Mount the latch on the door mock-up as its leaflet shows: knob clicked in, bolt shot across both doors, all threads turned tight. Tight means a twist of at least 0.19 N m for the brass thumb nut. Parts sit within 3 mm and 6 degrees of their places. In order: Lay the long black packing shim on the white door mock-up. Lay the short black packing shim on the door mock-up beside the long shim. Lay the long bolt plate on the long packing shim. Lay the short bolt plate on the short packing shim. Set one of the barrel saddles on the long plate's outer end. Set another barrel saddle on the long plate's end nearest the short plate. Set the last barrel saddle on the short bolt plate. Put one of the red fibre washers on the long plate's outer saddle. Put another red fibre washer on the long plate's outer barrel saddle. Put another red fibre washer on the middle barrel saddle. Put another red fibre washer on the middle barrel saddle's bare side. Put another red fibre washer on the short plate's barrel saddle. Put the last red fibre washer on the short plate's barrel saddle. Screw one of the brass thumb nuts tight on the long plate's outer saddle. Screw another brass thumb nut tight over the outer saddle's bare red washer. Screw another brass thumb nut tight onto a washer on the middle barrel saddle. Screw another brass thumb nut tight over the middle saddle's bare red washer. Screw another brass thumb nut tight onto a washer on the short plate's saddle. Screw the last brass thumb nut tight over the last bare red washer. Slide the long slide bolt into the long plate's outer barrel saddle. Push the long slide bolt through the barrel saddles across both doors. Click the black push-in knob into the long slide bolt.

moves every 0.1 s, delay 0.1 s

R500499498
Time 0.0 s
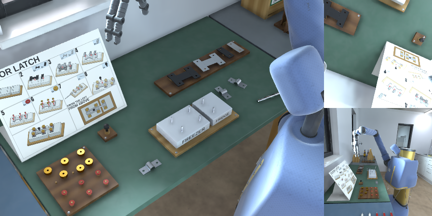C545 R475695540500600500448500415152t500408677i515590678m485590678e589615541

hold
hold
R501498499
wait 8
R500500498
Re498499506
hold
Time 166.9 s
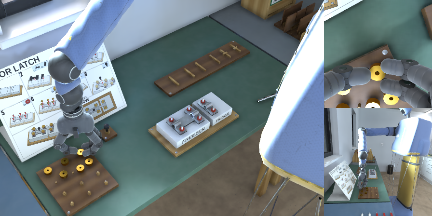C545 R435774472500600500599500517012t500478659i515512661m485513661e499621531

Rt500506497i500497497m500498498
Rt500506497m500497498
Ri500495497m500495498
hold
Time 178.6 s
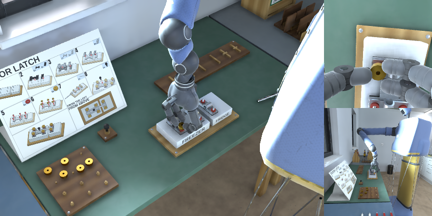C545 R518761490500600500448500586012t500480659i515515660m485515660e537615578

R501499498500550500500i500497498m500497498
R500499499500549500500t500506498i500496498m500495498e512512507
R501499499500549500500i500495498
R501499499500549500500e509509504
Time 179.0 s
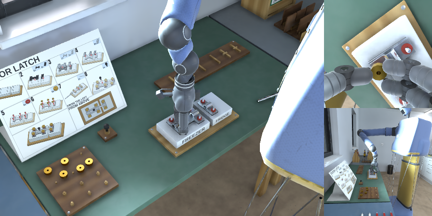C545 R518761490500600500518500598012t500481659i515515660m485516660e541621580

R501499499500548500500t500506497
R501500499501548500500
R501500499501549500500
R501500499500549500500e509510504
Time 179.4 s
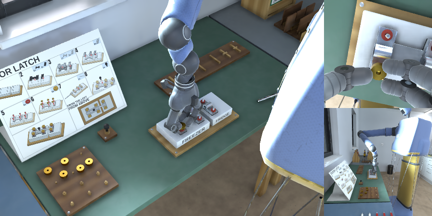C545 R518761490500600500578500563011t500481659i515515660m485515660e544625582

R501500499500548500500
R501500499500549499500
R501499499500549499500e509510504
R501500499500549500500
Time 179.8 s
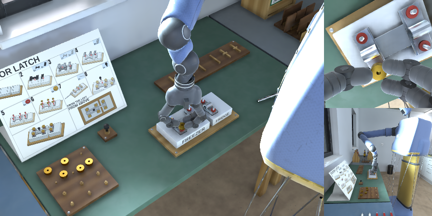C545 R518761490500600500600500497011t500481659i515515661m485515661e547629583

R502500498500549500500e508509503
R502499498500548500500
R501500498500547500500
R501500498500547500500e503502501
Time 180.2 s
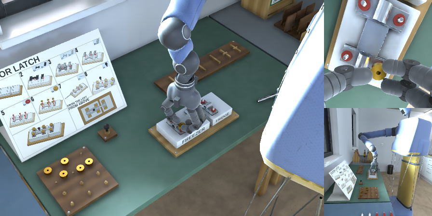C545 R518761490500600500574500433011t500481659i515515660m485515661e550633584

R501499498500547499500e500498500
R501500498500548499500
R501499498500549500500e508507504
R501499498500549500500
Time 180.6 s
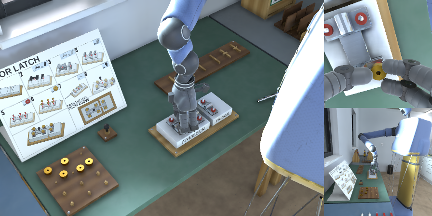C545 R518761490500600500513500401011t500481659i515515660m485515661e550634584

R501500498500548500500
R501500498500549500500e510510504
R501499498500549500500
R500499498500549500500
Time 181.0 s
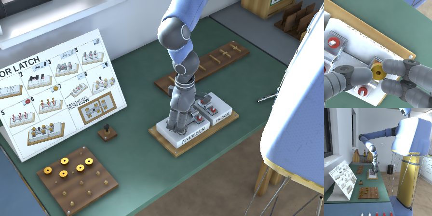C545 R518761490500600500445500417011t500481659i515515660m485515661e552638584

R500499498500549500500e509509503
R500500498500549500500
R500500499500549500500e508506503
R500499499500548500500
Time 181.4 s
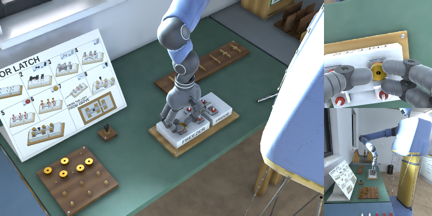C545 R518761490500600500404500473011t500481659i515515660m485515660e555641585

R500499499500548500500
R500500499500538500500t500503499i500498499m500498499e505503502
R500500499500520500500t500500499i500499500m500499500e499494501
Rt500498500i500502500m500502500
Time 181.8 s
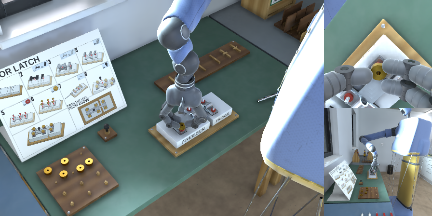C545 R518761490500600500403500525012t500481659i515515660m485515660e555642585

Rt500497500i500503500m500503500
Rt500496500i500505500m500505500
Rt500497500i500505500m500505500
Rt500499500
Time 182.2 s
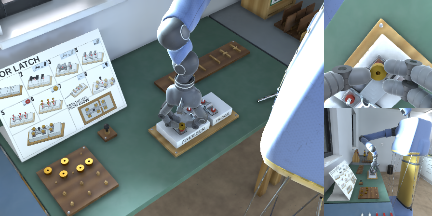C545 R518761490500600500403500525019t500477659i515519660m485519660e555642585

hold
R500498499500489500500
R500498499500470500500e498492501
R501499498500457501500
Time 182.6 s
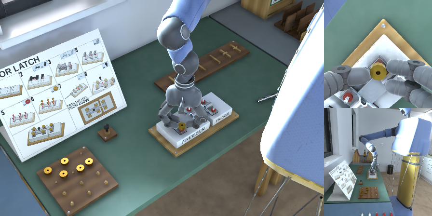C545 R518761490501600500400501506021t500477659i515521661m485521661e554640585

R500499498500452501500
R501499499501452500500e496492500
R500498499501451500500
R500499498500451500500e496490500
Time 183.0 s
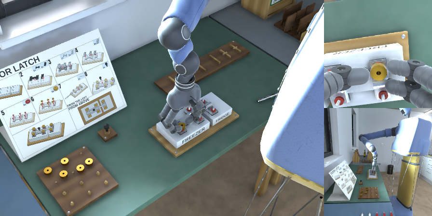C545 R518761490500600500420500440021t500477659i515521661m485521661e552637584

R500499498500452500500
R500498499500452500500
R501499499500452500500e498491501
R501499499500451500500
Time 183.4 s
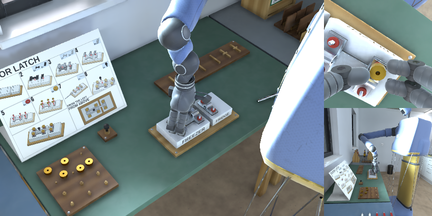C545 R518761490500600500479500402021t500477659i515521661m485521661e550633584

R500499499500451500500e496489500
R500499498500451500500
R500498498500452500500
R501498499500452500500e497490500
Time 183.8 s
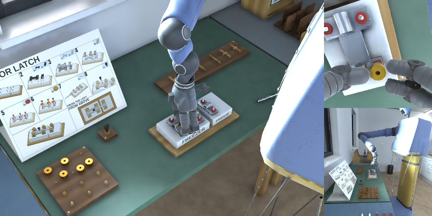C545 R518761490500600500548500412021t500477659i515521661m485521661e547629583

R501499499500451501500
R500499498500451501500
R500499499501452500500e495491499
R500499499501451500500e493488498
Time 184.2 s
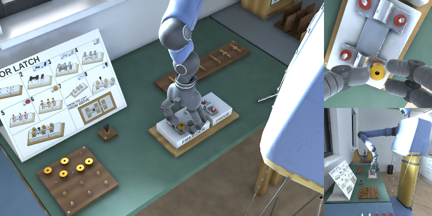C545 R518761490500600500594500465021t500477659i515521661m485521661e544625582

R500499498500451500500
R501499498500452500500e496488500
R500498499500452500500
R500499499500452500500
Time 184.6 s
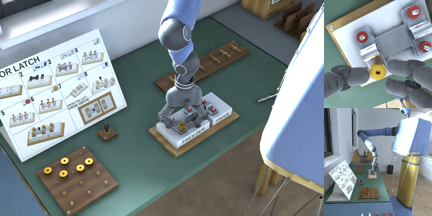C545 R518761490500600500594500535021t500477659i515521661m485521661e541620580

R500499499500451500500
R501498499500451500500e495488498
R501498498500451500500
R500499498500451500500e494488497
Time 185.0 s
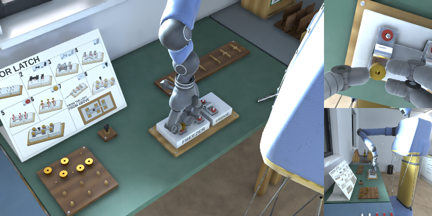C545 R518761490500600500548500588021t500477659i515521661m485521661e537616578

R500499499500450500500t500502499i500499499m500499499
R500499499500449500500t500502500m500498500
R501499499500449500500i500499500e494489495
R500498499500449501500m500499500
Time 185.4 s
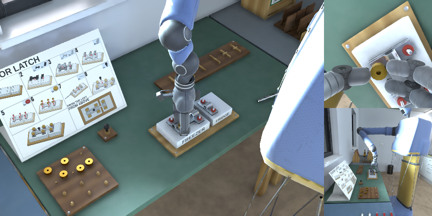C545 R518761490500600500476500597019t500479659i515520660m485520660e534611576

R500499499500449501500m500499500e494487496
R501499498500462500500t500504500i500495500m500495500
R500499498500482500500t500505500e503501503
R500498499500496500500i500495500m500495500e512511510
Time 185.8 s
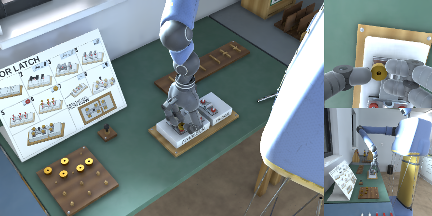C545 R518761490500600500430500572013t500481659i515517660m485517661e532608574

Rt500499500i500495500m500499500e513514509
R500500500500513500500t500500499i500499500m500499499
R500500499500533500500t500503497i500498498m500497498
R501500499500546500500t500506497i500498498m500496498
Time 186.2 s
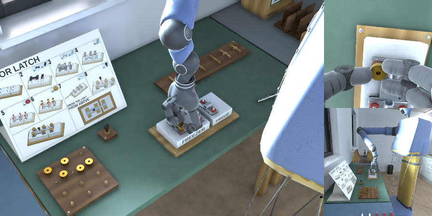C545 R518761490500600500447500585012t500481659i515515660m485516660e536613577

R501499498500551500500t500506497i500497498m500496498
R501499499500551500500
R501499499500550499500t500506497i500496498m500495498e509511505
R501499499500549499500
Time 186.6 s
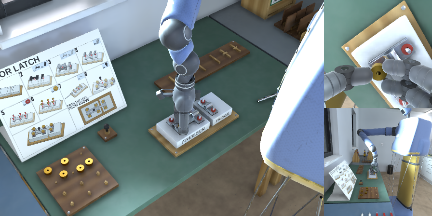C545 R518761490500600500518500598011t500481659i515515660m485516660e540619580

R501499499500548500500
R501499499501548500500e509510506
R501499499501549500500
R501499499500549500500
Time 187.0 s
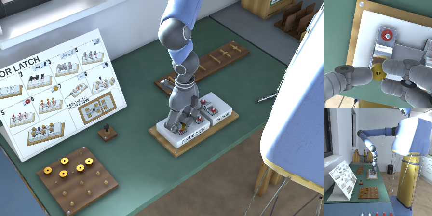C545 R518761490500600500578500563011t500481659i515515660m485515660e543623581

R501499499500548500500e510510505
R501499499500548500500
R501499498500549499500e508509504
R501499498500549499500
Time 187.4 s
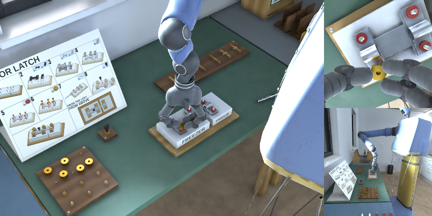C545 R518761490500600500600500497011t500481659i515515660m485515661e546627583

R501499498500549500500e508509503
R501499498500548500500
R501499498500549500500
R501499498500549500500e508509503
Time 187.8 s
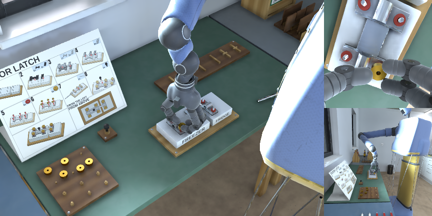C545 R518761490500600500574500432011t500481659i515515660m485515661e549632584

R501499498500548500500e503502501
R501499498500546499500e501499501
R501499498500547499500
R501499498500548500500e507506503
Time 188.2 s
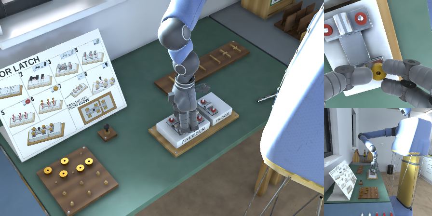C545 R518761490500600500513500401011t500481659i515515660m485515660e549633584

R501499498500549500500
R501499498500549500500
R500499498500549500500e509510503
R500499498500548500500
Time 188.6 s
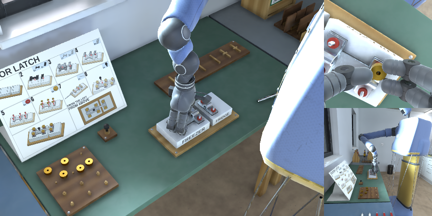C545 R518761490500600500445500416011t500481659i515515660m485515661e552637584

R500499498500549500500e508508503
R500499498500549500500
R500499498500549500500
R500499499500549500500e508507502
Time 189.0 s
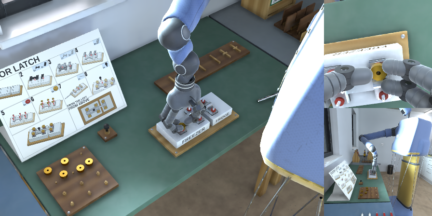C545 R518761490500600500404500473011t500481659i515515660m485515661e554641584

R500499499500549500500
R500499499500538500500t500503498i500498499m500497498
R500499499500519500500t500500499i500499500m500499500
R500499499500505500500t500498500i500502500m500502500
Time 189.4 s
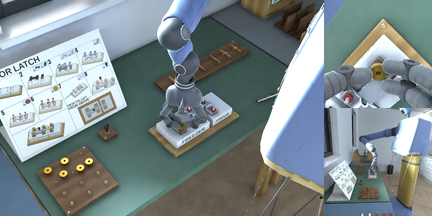C545 R518761490500600500403500525011t500481659i515515660m485515660e556643585

Rt500497500i500503500m500503500
Rt500496500i500505500m500505500
Ri500505500m500505500
Rt500499500
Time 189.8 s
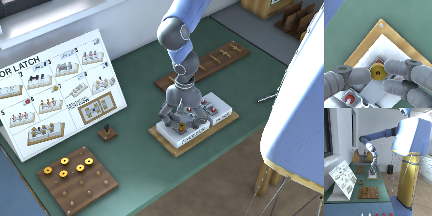C545 R518761490500600500403500525019t500477659i515519660m485519660e556643585

hold
R501499499500489500500
R501499499500471500500e498493500
R500499499501457500500
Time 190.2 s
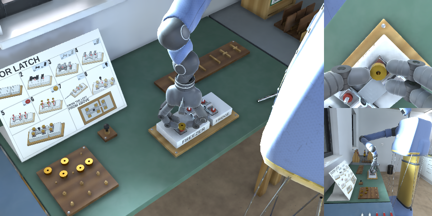C545 R518762490500600500400500506021t500477659i515521660m485521661e555642585

R500498498500452500500
R500498498500451500500e498491502
R500499499500451501500
R500499499500451501500
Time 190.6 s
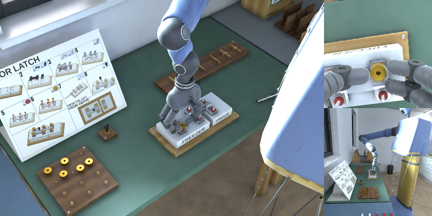C545 R518761490500600500420500439021t500477659i515521660m485521661e553638584

R501499498500452500500e497491501
R501499498500451500500
R500498499501451500500
R500499499501451500500e496491500
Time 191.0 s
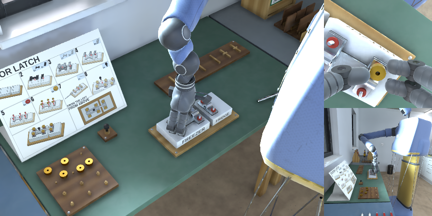C545 R518761490500600500479500402021t500477659i515521660m485521661e550635584

R500499499500452500500
R500499499500452500500e497489501
R501499499500451500500
R500498498500451500500
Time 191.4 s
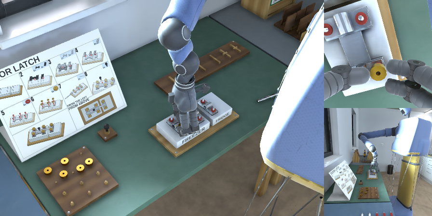C545 R518762490500600500548500412021t500477659i515521660m485521661e548631583

R500498498500451500500e495490498
R501499499500452500500
R501499498500452500500
R500499499500452501500e496490498
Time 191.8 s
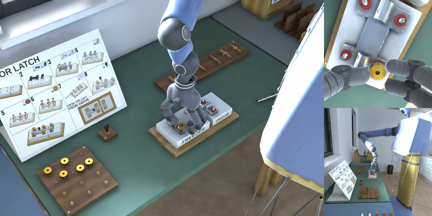C545 R518761490500600500594499465021t500477659i515521660m485521661e545627582

R500499499500451501500
R500498499500451500500
R501499499500451500500
R500498498500452500500e495488499
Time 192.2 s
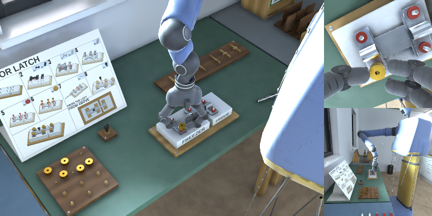C545 R518761490500600500594500535021t500477659i515521660m485521661e542623581

R500499498500452500500
R500499499500452500500
R500499499500451501500e496489498
R501498499500450501500
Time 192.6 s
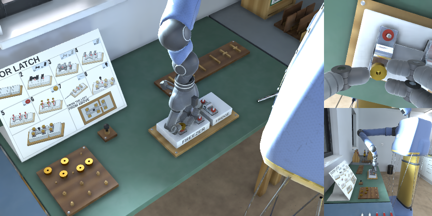C545 R518761490500600500548500588021t500477659i515521660m485521661e539618579

R501498498500450500500t500502500i500499500m500498500
R501499499501450500500e493489496
R500499499500449500500
R500499498500449500500
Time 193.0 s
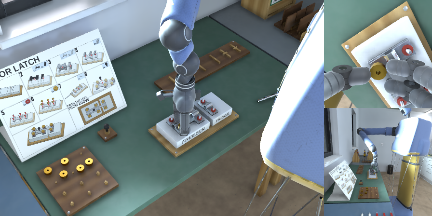C545 R518761490500600500476500597018t500479659i515520660m485520661e535613577

R500499499500450500500i500499500m500499500e494488496
R500499499500462500500t500505500i500495500m500494500
R500499499500481500500e504501504
R501499498i500495500m500494500e511512508
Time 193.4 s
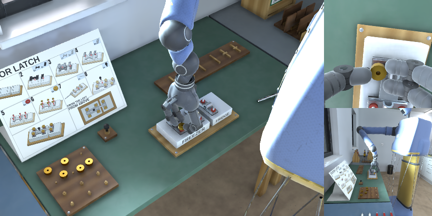C545 R518761490500600500430500571013t500481660i515517660m485516661e533610575

Rt500499499i500495500m500499499e512513509
R500499499500514500500t500501498i500499499m500498498
R500499499500533500500t500503497i500497498m500496497
R501499498500546500500t500506497i500497498m500495498
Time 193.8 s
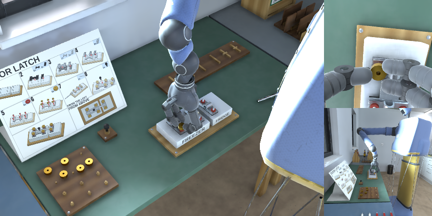C545 R518761490500600500447500585012t500481659i515515660m485515660e537615578

R501499498500549500500t500506497i500497498
R501499499501550500500m500495498
R501499499501550500500
R501499499500549500500e510509506
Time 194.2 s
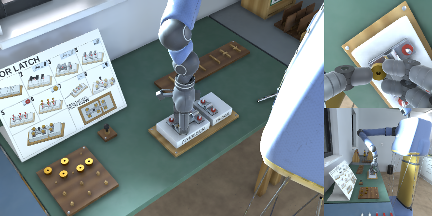C545 R518761490500600500516500599011t500481659i515515660m485515660e541621580

R501499499500549500500
R501500499500548500500
R501499498500548500500
R501499498500549500500e509511504
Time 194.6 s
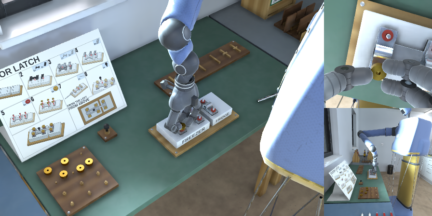C545 R518761490500600500576500565011t500481659i515515660m485515660e544625582

R501499498500549500500
R501499498500549500500e508508504
R501499498500548499500
R501499498500549499500
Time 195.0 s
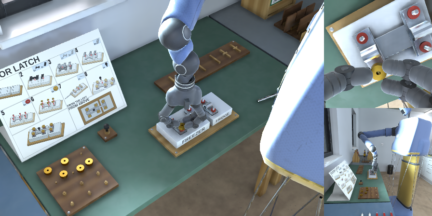C545 R518761490500600500600500499011t500481659i515515660m485515660e546629583

R501499498500549500500
R501499498500548500500e508508503
R501499498500547500500
R501499498500547500500e502501500
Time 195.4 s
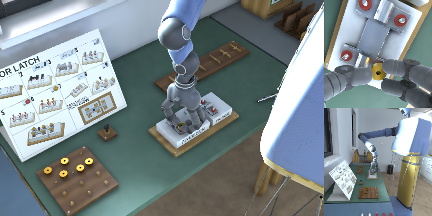C545 R518761490500600500575500434011t500481659i515515660m485515660e549633584

R501499498500548500500
R501499498500548499500e504503502
R501499498500548499500
R501499498500548500500
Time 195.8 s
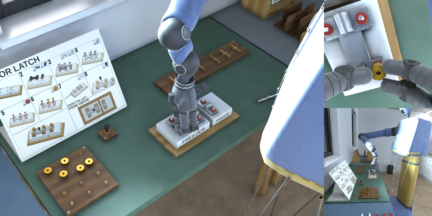C545 R518761490500600500515500401011t500481659i515515660m485515660e550634584

R501499498500549500500e509509503
R501499498500549500500
R500499498500549500500
R500499498500549500500e509509503
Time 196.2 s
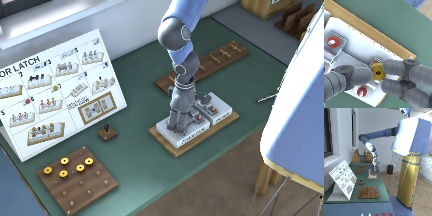C545 R518761490500600500446500416011t500481659i515515660m485515660e553638584

R500499498500549500500
R500499498500548500500e507507502
R500499498500548500500
R500499498500549500500
